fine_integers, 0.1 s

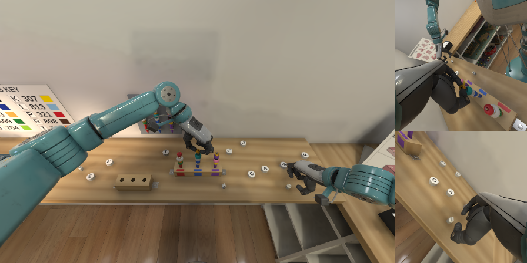R 393 -344 31, 0 0 -100, 99 17 0, 14, tips 17 26 106, 17 68 108, 7 44 74. L 459 -4 125, 0 0 -100, 34 94 0, 3, tips 18 -34 106, 18 -58 108, 6 -44 63. Base. Head 0 45. Camera 135 0 549, 71 0 -71, 0 -100 0
39302,-34446,3100,-20240,-24007,4,1422,1747,2649,10641,1716,6774,10757,658,4368,7381,45854,-435,12525,5492,30922,16,269,1794,-3352,10609,1834,-5802,10769,631,-4440,6311,0,0,0,-1,7853

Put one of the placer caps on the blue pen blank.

39225,-33839,1638,-20233,-23998,8,1216,1747,2796,10591,1715,6579,10707,659,4371,7395,45626,-266,11465,5492,30925,23,39,1774,-3767,10365,1905,-5282,10485,630,-4442,6301,-8,-4,-1,-3,7853
